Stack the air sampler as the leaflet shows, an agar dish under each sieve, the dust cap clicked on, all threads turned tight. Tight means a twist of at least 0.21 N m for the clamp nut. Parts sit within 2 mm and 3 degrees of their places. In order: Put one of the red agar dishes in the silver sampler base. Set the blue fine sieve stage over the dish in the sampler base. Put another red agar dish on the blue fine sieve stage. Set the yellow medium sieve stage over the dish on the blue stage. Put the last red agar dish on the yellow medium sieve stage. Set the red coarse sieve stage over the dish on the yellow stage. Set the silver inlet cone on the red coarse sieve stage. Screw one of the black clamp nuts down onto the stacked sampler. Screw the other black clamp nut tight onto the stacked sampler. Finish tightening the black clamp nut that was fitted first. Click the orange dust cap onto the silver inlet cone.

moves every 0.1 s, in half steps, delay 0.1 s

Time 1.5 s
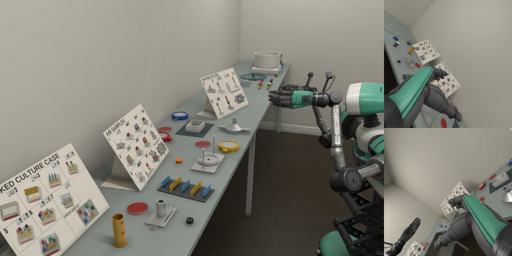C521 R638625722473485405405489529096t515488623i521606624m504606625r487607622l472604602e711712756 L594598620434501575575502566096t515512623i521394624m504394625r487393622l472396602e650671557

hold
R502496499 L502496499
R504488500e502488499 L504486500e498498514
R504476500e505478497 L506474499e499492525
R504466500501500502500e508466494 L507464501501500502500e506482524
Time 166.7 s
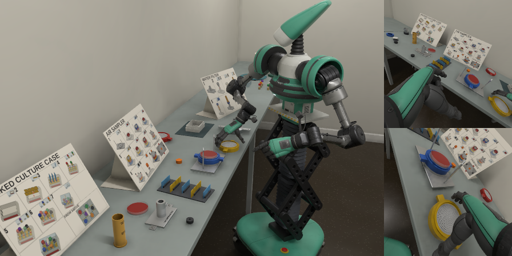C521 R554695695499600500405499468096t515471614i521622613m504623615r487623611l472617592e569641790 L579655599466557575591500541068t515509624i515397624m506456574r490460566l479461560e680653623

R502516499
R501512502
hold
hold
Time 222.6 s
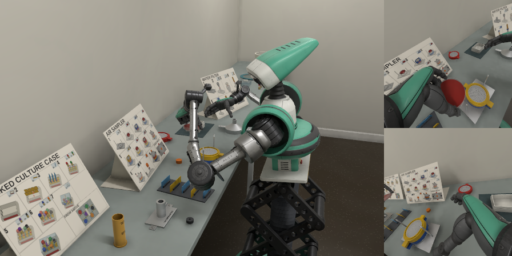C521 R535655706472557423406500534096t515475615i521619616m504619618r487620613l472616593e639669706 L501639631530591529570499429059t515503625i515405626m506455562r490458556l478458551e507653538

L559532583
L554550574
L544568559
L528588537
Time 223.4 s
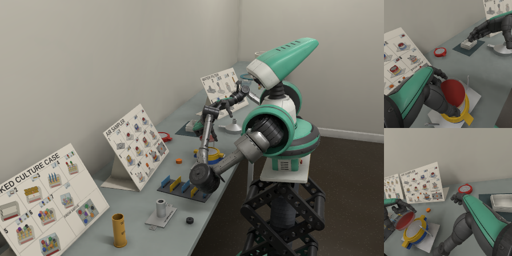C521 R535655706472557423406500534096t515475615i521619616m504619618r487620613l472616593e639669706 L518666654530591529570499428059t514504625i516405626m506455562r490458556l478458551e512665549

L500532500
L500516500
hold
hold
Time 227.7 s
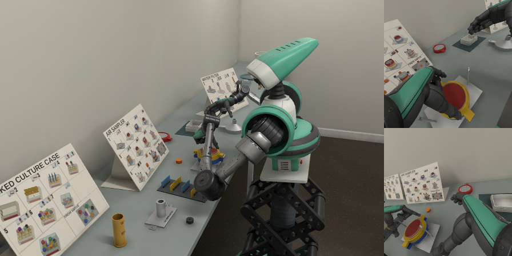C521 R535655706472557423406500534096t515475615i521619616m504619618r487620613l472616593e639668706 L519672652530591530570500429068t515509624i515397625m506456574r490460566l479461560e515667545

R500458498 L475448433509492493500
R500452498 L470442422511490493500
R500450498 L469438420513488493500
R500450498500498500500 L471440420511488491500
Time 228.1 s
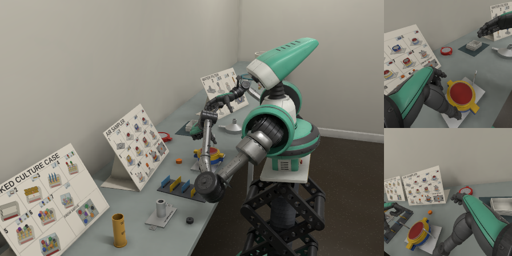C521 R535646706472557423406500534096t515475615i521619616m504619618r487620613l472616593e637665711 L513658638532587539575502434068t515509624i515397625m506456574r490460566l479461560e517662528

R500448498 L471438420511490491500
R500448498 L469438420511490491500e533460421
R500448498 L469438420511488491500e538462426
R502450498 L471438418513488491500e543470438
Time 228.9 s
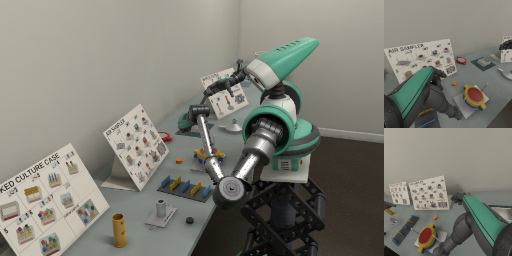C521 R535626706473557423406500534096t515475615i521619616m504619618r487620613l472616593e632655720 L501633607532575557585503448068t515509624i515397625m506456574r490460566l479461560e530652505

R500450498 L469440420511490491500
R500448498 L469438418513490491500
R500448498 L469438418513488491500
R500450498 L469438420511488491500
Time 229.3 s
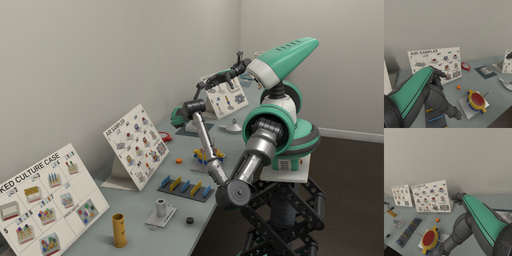C521 R535615705473558423406501534096t515475615i521619616m504619618r487620613l472616593e630648725 L494619590531568566589503455068t515509624i515397625m506456574r490460566l479461560e533654504

R500450500 L469438420511490491500
R500452500 L470442424511490493500
R500460498 L477454439509492495500
R500472498 L485466458507494495500
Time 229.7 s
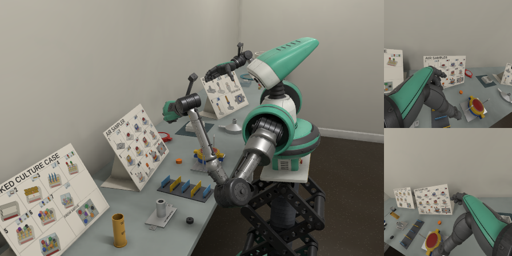C521 R535605705473558423406501534096t515475615i521619616m504619618r487620613l472616593e628639729 L487606574529560574593501463068t515509624i515397625m506456574r490460566l479461560e532650502

R502486500 L492482479
R502496500500500502500 L497494494
R500500500
hold
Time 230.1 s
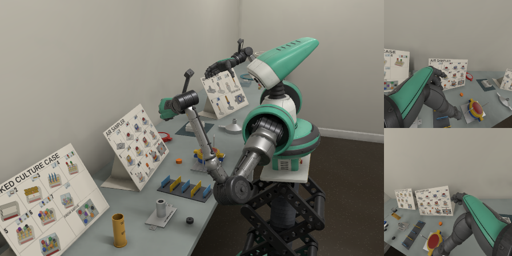C521 R535601705473557423406500534096t515475615i521619616m504619618r487620613l472616593e628637729 L485601568528557577594500466068t515509624i515397625m506456574r490460566l479461560e531648501

hold
B497497506
B493493516
B487488529
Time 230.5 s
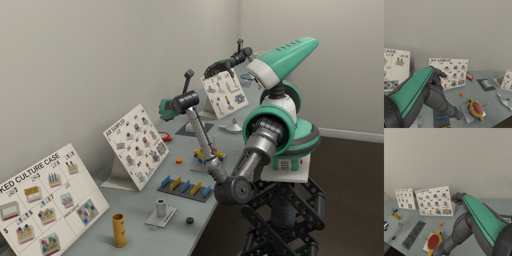C521 R534601705473557423405500532096t515475615i521619616m504619618r487620613l472616593e628637730 L486601567528557577594499467068t515509624i515397625m506456574r490460566l479461560e532648501

B482483540
B478478550
B475474558
B472471566
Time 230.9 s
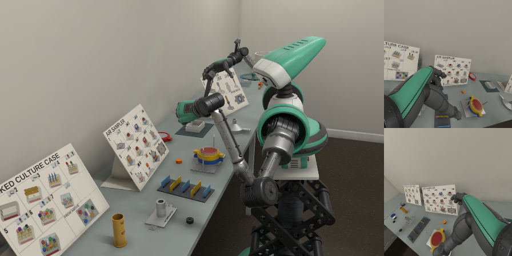C521 R533601700483557420402500520096t515475615i521619616m504619618r487620613l472616593e623637737 L502601558518557580598500479068t515509624i515397625m506456574r490460566l479461560e553648499

B470469572
B468467577
B467465579
B466465579
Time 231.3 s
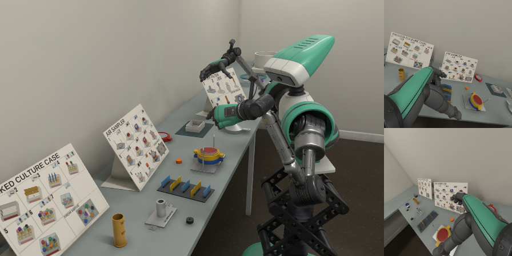C521 R530601693501557418400500498096t515475615i521619616m504619618r487620613l472616593e611637747 L532601547500557582600500501068t515509624i515397625m506456574r490460566l479461560e593648500

B467466578
B469467575
B471469570
B473473563
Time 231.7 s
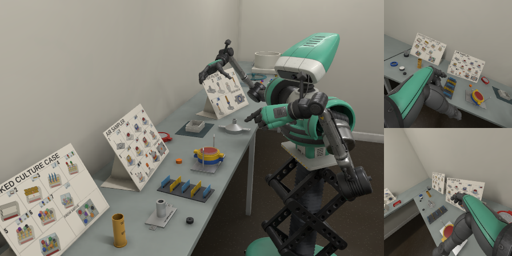C521 R530601685520557421403500476096t515475615i521619616m504619618r487620613l472616593e596637756 L565601543481557580597500523068t515509624i515397625m506456574r490460566l479461560e635648512

B476477555
B480481545
B485485534
B490490523
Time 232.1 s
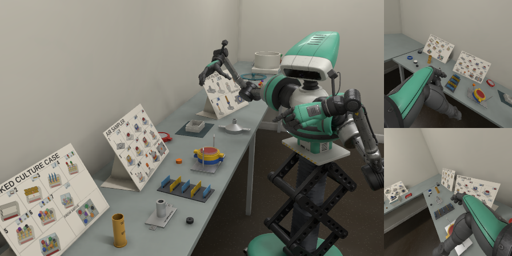C521 R531601680532557424408500461096t515475615i521619616m504619618r487620613l472616593e584637760 L587601545469557576592500538068t515509624i515397625m506456574r490460566l479461560e664648526

B495495512
hold
hold
hold
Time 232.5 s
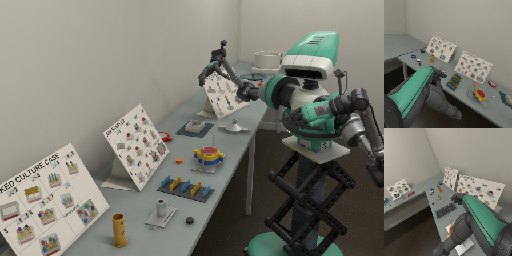C521 R531601679534557426409500458096t515475615i521619616m504619618r487620613l472616593e580637761 L591601546467557575591500541068t515509624i515397625m506456574r490460566l479461560e670648530

hold
hold
R500502503 L500502503
R497514500e490524490 L499514498e494516499
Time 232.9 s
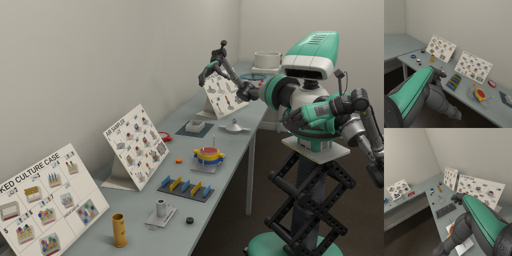C521 R531601679534557425409500458096t515475615i521619616m504619618r487620613l472616593e580637761 L591601546467557575591500541068t515509624i515397625m506456574r490460566l479461560e670648530

R497532497502500499500e478552482 L497532497e489534496
R496548498e474570478 L495548497502500499500e486550496
R496556498e475578476 L496554498e486558499
R497552500e479574478 L497550500e486556499
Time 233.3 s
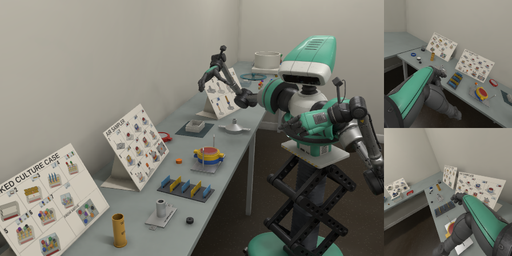C521 R530609678534558426409501458096t515475615i521619616m504619618r487620613l472616593e577646758 L590609545467557575591499541068t515509624i515397625m506456574r490460566l479461560e669655530

R501542502e480562482 L501544502e486550496
R504538502e479558484 L503540500e488546495
R504536502e479556484 L504536502e488544492
R504524502e474544487 L504524502e489534486
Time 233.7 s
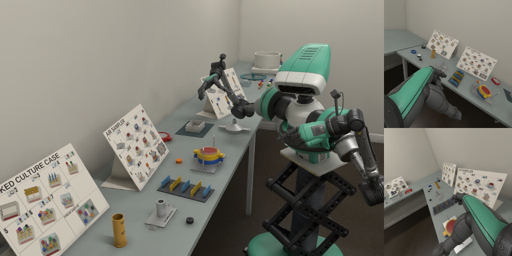C521 R530619678534557426409501458096t515475615i521619616m504619618r487620613l472616593e572661754 L590619545467557575591499541068t515509624i515397625m506456574r490460566l479461560e666666530

R504506502e480524491 L504506502498500501500e491514489
R504496502498500501500e491508495
L504494502
hold
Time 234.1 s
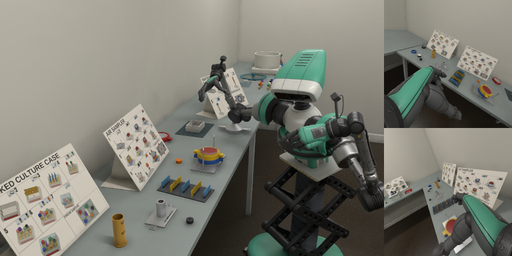C521 R530620679534557425409500459096t515475615i521619616m504619618r487620613l472616593e568667752 L590620545466558575591500541068t515509624i515397625m506456574r490460566l479461560e664671528

hold
E499499
E484498
E457496
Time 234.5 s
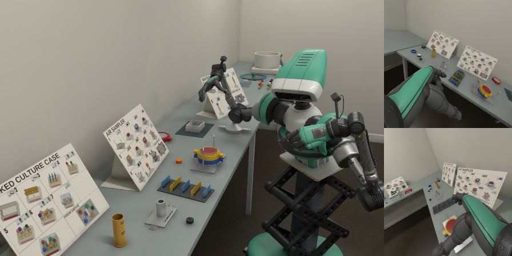C521 R531621679534557425409500459096t515475615i521619616m504619618r487620613l472616593e568667752 L591621545466557575591500541068t515509624i515397625m506456574r490460566l479461560e664671528

E423494
E392492
E369490
E357489
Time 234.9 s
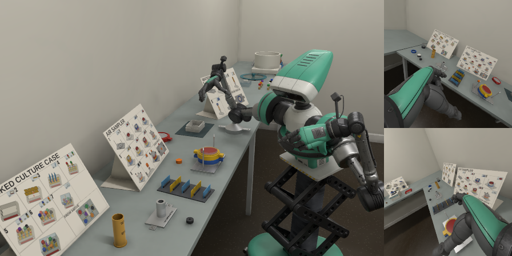C521 R531621679534557425409500459096t515475615i521619616m504619618r487620613l472616593e568667752 L591621545466557575591500541068t515509624i515397625m506456574r490460566l479461560e664671528

E358489
E373490
E399492
E434494
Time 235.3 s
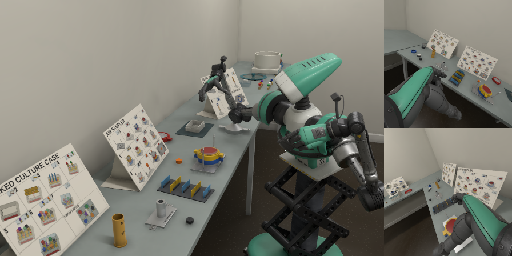C521 R531621679534557425409500459096t515475615i521619616m504619618r487620613l472616593e568667752 L591621545466557575591500541068t515509624i515397625m506456574r490460566l479461560e664671528

hold
hold
hold
hold
